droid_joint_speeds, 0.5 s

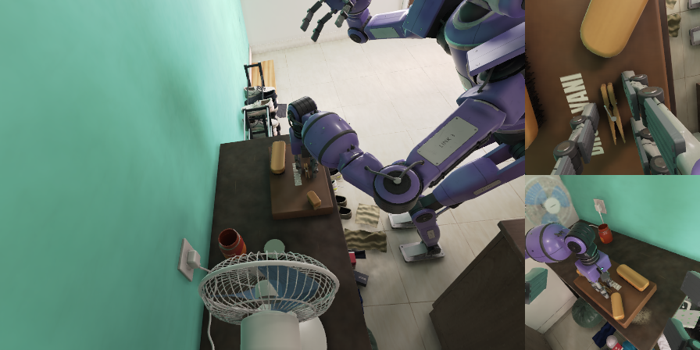R joints 55 65 33 135 -82 85 39, 486 -169 404, 55 69 -47, 55 -72 -42, 128. L joints 87 53 -50 102 73 -99 153, 585 93 56, 0 0 -100, -100 0 0, 34. Torso joints 341. Camera 635 773 826, 10 -65 -75, -99 3 -16

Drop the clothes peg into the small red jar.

[0.00, 0.00, 0.00, 0.00, 0.00, 0.00, 0.00, 0.00, 0.00, 0.00, 0.00, 0.01, 0.00, -0.01, 0.00, 0.74, 0.000]
